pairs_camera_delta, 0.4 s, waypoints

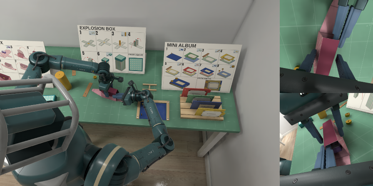R -149 17 1178, -90 0 44, 32 -68 66, 2. L -187 -10 1192, 1 55 84, -34 79 -51, 51. Base. Camera 1056, -3 -52 -85

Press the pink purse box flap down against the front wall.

R: position x=+0 y=+0 z=+1 rotation rx=+0.0 ry=+0.3 rz=+0.0 grip=-1 | L: position x=+0 y=+0 z=+0 rotation rx=+1.5 ry=+0.8 rz=+0.0 grip=-1 | base forward=+0 left=+0 turn_left=+0.0
